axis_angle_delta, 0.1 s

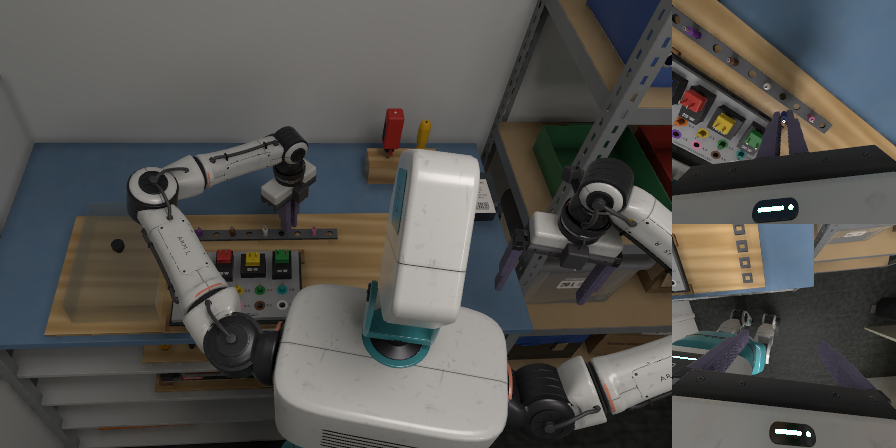R 240 -240 1213, 0 0 -100, 0 -100 0, 128. L 497 253 942, 1 0 -100, 85 -53 0, 11. Base. Camera -352 70 2030, 62 5 -78, 16 -98 7

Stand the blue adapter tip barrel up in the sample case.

right position: 0.0 0.0 0.0
left position: -3.9 2.8 2.3; rotation: 0.01 1.00 -0.07 0.4; gripper: 0.0
base: 0.0 0.0 0.0
